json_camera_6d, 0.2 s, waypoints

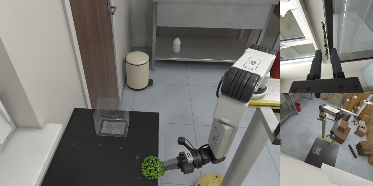R 92 259 782, -97 19 -14, 5 75 66, 19. Camera 712, -1 -76 -65
{"arm": {"position": [0.092, 0.259, 0.782], "rotation": [-0.229, -0.637, 0.736, 0.055, 0.747, 0.663], "gripper": 0.019}}

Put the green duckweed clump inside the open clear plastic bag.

{"arm": {"position": [0.082, 0.261, 0.780], "rotation": [-0.228, -0.633, 0.740, 0.048, 0.752, 0.658], "gripper": 0.019}}
